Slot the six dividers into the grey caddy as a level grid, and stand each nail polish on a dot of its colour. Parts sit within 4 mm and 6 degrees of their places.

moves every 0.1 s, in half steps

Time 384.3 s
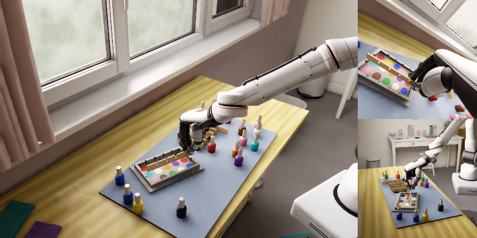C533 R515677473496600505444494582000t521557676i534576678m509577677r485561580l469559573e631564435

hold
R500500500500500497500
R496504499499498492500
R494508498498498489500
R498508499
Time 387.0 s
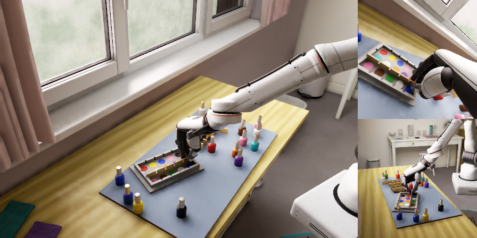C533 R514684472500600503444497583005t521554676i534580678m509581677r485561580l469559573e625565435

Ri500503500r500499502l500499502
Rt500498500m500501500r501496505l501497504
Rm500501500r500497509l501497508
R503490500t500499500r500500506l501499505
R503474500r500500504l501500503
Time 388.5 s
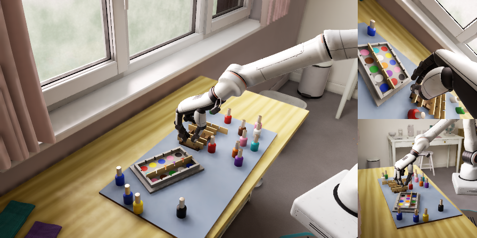C533 R516676490501600502410499544010t521551676i534582678m509582678r486557594l470555584e632564441

R505498529500474500500
R504498531499474502500
R506498532499474502500
R505496534500472500500
R505496536500470500500
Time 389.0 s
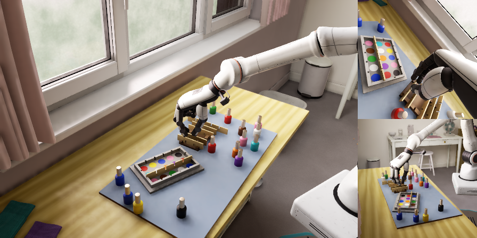C533 R516676499501600502402500520010t521551676i534582678m509582678r486557594l470555584e630565447

R504498541499466502500
R506498545497462500500
R505498546498462499500
R505498546500462500500
R508500546500462500500
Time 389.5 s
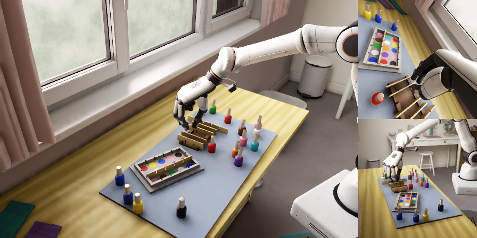C533 R517676511500600502401500485010t521551676i534582678m509582678r486557594l470555584e624570457

R508500546498462499500
R506500545498462499500
R505500546500464500500
R507500548499464502500
R508500546497462500500
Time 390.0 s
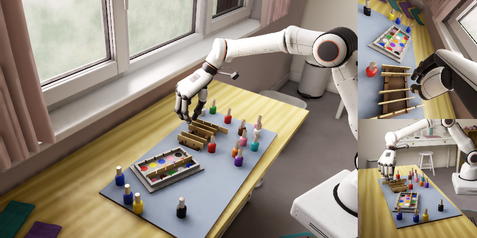C533 R518676524499600501413500451010t521551676i534582678m509582678r486557594l470555584e616580471

R506502545498462499500
R505502546500464497500
R505502546498464499500
R505504546498462499500
R504506541500466500500
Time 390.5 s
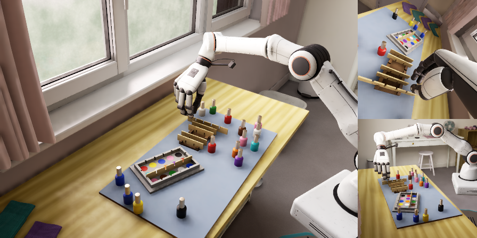C533 R519677536500600500435500424010t521551676i534582678m509582678r486557594l470555584e606598486

R505508536501470498500
R504510528500478497500
R503512520500484497500
R502508507
R503502500
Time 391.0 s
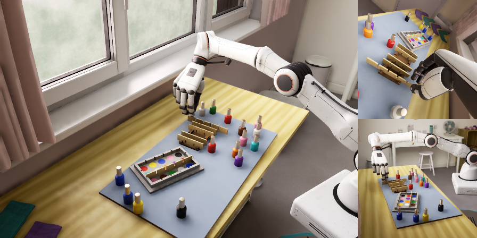C533 R520680542500600500448500415010t521551676i534582678m509582678r486557594l470555584e601617494

R501498498500500500500
hold
R503500500
hold
R504504498
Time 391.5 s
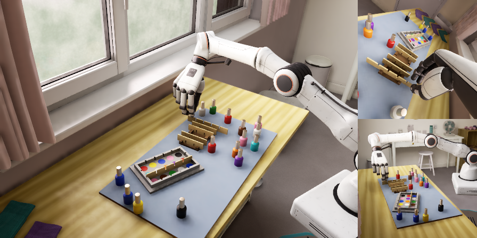C533 R520680542500600500448500415010t521551676i534582678m509582678r486557594l470555584e600617495

R504514498
R504522498
R503524500
R503518500
R503512500
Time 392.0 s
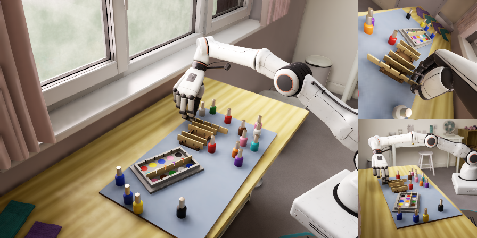C533 R520686542501600500448500415010t521551676i534582678m509582678r486557594l470555584e600617494

R503504500
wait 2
R501498498i500498499m500499500
Rt500504500i500494499m500496500
Ri500495500
Rt500504500i500496500m500495500
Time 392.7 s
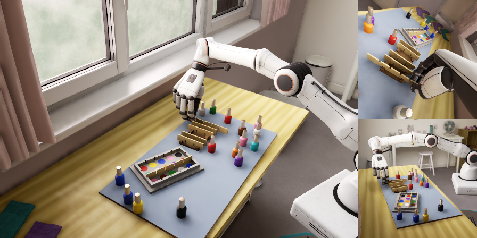C533 R520686542500600500448500415004t521554676i534578678m509579678r486557594l470555584e600617494

Rt500504500i500496500m500495500
Rt500499500i500501500m500495500
Rt501505498i499497499m499499499r500500499
Rt501513496i498494498m499496497r500500496l500501497
Rt502521492i498491496m499493495l501501496
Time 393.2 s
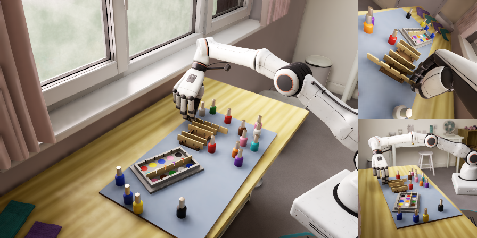C533 R520686542500600500448500415000t521555676i534576678m509577678r486557593l470556583e600617494

Rt502519493r500500496
Ri498490497m499491496r500500496l501501496
Rt502517494i498490497r500500496
Rr500501496l500501497
Rr500501496l500501497
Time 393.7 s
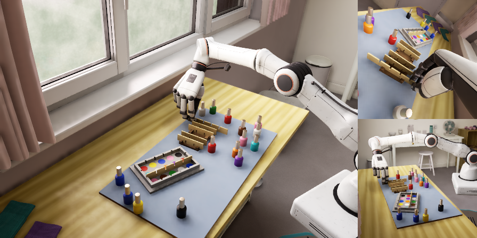C533 R520686542500600500448500415000t521556676i534576678m509576678r486557586l470557577e600617494

R503486500
R503468500i497490496r500501496l500501497
R500442493500506500500
R500422483500514500500r499501497l500501497
R499424472502524501500
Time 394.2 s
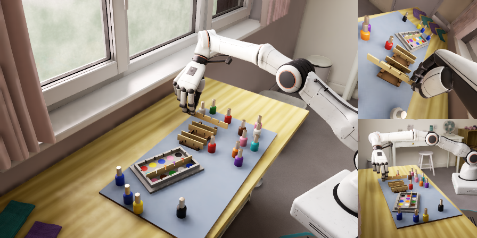C533 R520676540500600500444500417000t521556676i533576678m509576678r486558581l469559573e602611492

R499440462502532501500r499502499
R497458458502536501500
R496470459500536503500
R496478459500536503500t502518494r500502499
R497482458500536503500
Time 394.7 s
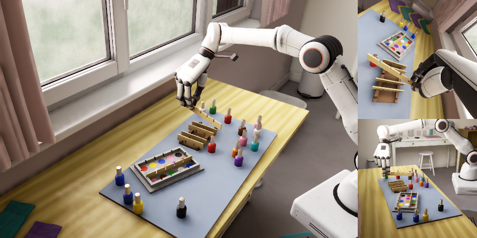C533 R518665530500600501420500440000t521556676i533576678m509576678r486560580l469559572e612587478

R497484458500538503500
R497488460500538503500
R496492459500536503500
R496492459502536501500
R496494459502536501500
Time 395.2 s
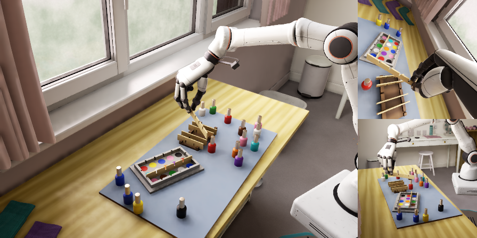C533 R516662519499600501404500471000t521556676i533576678m509576678r486561579l469559572e621574464

R496494459502536504500
R496496459502536504500
R497496460502536501500
R497498460502536501500
R496498459502536501500
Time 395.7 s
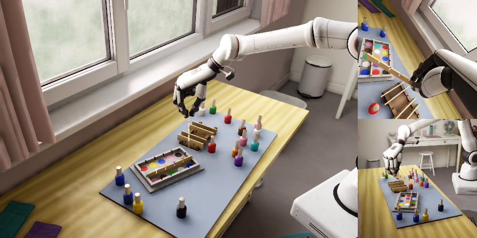C533 R515662509498600502400498506000t521556676i533576678m509576678r486561579l469559572e629566451

R496498459500536503500
R496500459500536503500t501517494
R497502460502534501500
R498502463500532500500
R497504468499530502500
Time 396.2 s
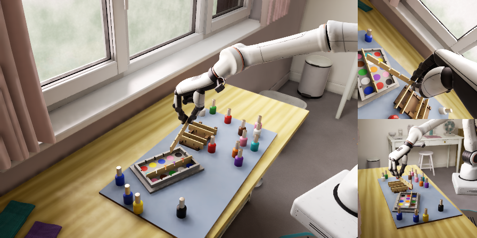C533 R513663498498600503407497538000t521556676i533576678m509576678r486561579l469559572e634564443

R497504468499530502500
R497506468502532501500
R497508465502534501500
R495512464499534502500
R495516464499536502500
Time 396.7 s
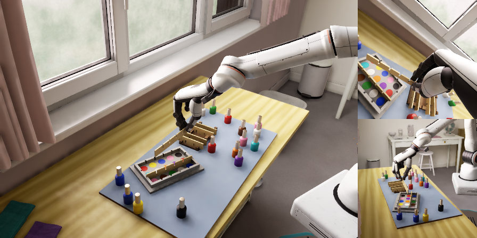C533 R511665489496600503423495563000t521556676i533576678m509576678r486561579l469559572e634563439

R496524462499536502500
R497534465500534503500
R496540472502528501500
R499540482500518500500
R500532490500508500500
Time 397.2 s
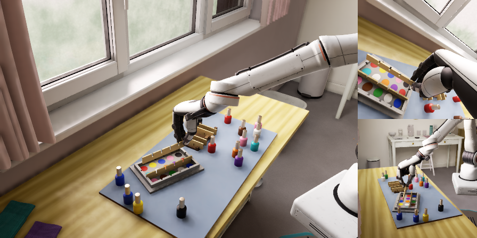C533 R510674481496600505443494582000t521556676i533576678m509576678r486561579l469559572e627565437

R502520497
hold
hold
R502498501
R500500500501500498500
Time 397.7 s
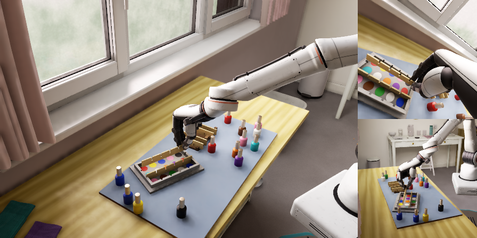C533 R510677480496600505443494582000t521556676i533576678m509576678r486561579l469559572e626565437

R500504500502500497500
R498506499504500495500
R500508500
R500508500501502498500
R503508500
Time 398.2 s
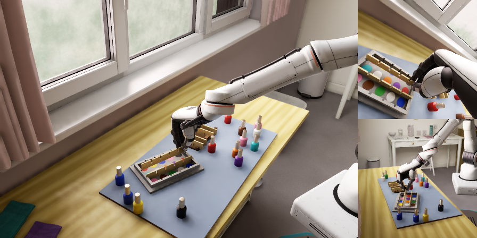C533 R509679480499600507444494583000t521556676i533576678m509576678r486561579l469559572e623566437

R501506498
R500506497499500502500
R498508499
R502508501499500502500
R504508501
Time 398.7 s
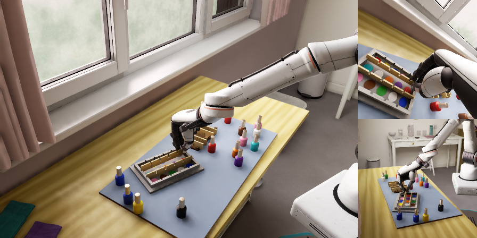C533 R509682480499600506444494583000t521556676i533576678m509576678r486561579l469559572e622567437

R504508501499500502500
R504508501499500502500
R503508502499500502500
R502504501
R503502500
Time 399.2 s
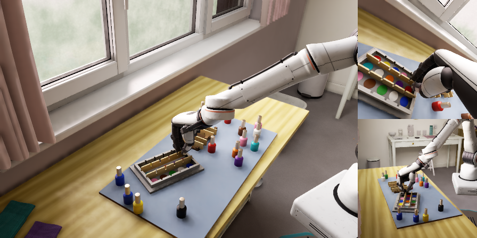C533 R509684480498600505444494583000t521556676i533576678m509576678r486561579l469559572e621567438

hold
hold
Rt500514495i499491497m500492496
Rt500506498i499496498m500497498
Rt500499500i499500500m500501500
Rt500499500i499501500
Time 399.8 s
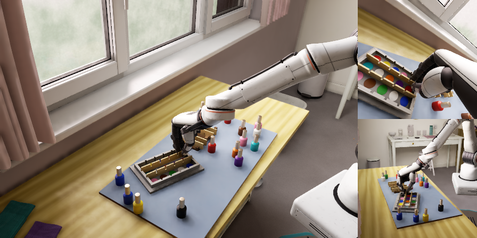C533 R509684480498600505444494583000t521555676i533576678m509577678r486561579l469559572e621567437

Rt500499500i500502500m500502500
Rt500498500i500502500m500502500
Rt500497500i500504500m500503500
Rm500503500r500500501l500500501
Ri500503500m500503500r500499502l500499502
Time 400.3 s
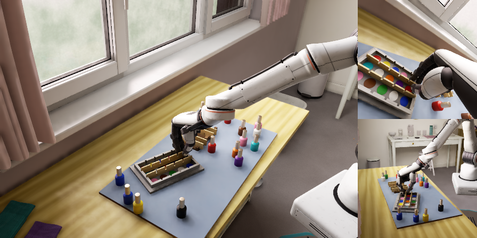C533 R509684480498600505444494583008t521552676i533581678m509581678r486561580l469559572e621567438

Rr500497508l501497507
Ri501501500r500498505l502496507
R502482501r500496506l501498507
R502466501r500497505l501500505
R503464502500488500500l500501504
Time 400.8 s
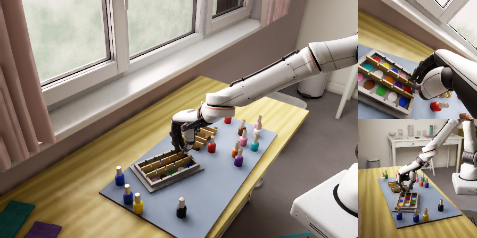C533 R509681480497600505444494583010t521551676i534582678m509582678r486556589l470556582e623566437

R507478508501474498500r500500503l500500503
R508488513501466498500r500501502
R506494515498464499500r500501502
R508496513498462499500r500501502
R508496513498462499500l501500500
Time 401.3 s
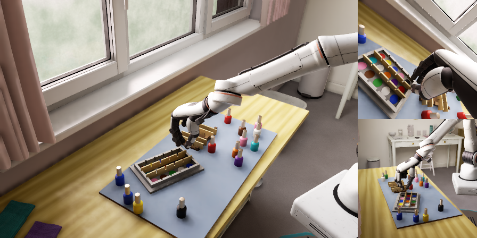C533 R510678483498600505422495562010t521551676i534582678m509582678r486556593l469556584e629564439

R508496513498466499500
R506496512498470499500
R507496510498474499500
R506498509500474500500
R506498509500474500500
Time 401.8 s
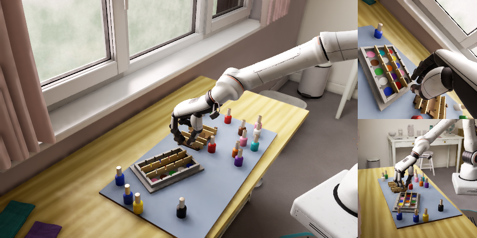C533 R512677486499600504407497538010t521551676i534582678m509583678r486557594l470556585e630564442

R506498509498474499500
R506498509498472499500
R506498509498470499500
R507498510498468499500
R506496512499466502500
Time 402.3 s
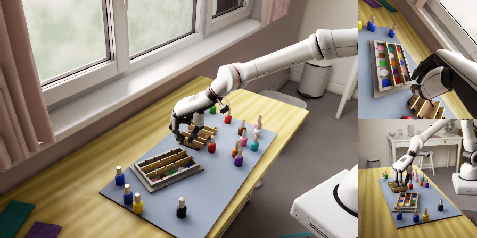C533 R513677489499600504401499512010t521551676i534582678m509583678r486557594l470556585e629565445

R508498513499462502500
R508498513498462499500
R506500515498462499500
R506498515498462499500
R509500514498462499500
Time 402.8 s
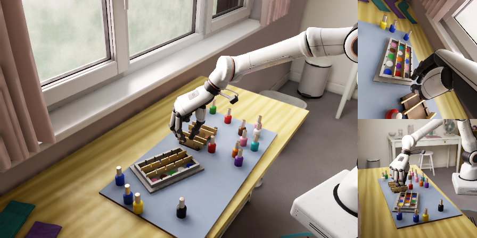C533 R514677493498600503403499476010t521551676i534582678m509583678r486557594l470556585e624568452

R509500514498462499500
R509500514500462497500
R508498513500462497500
R508500513497462498500
R508500516497462498500
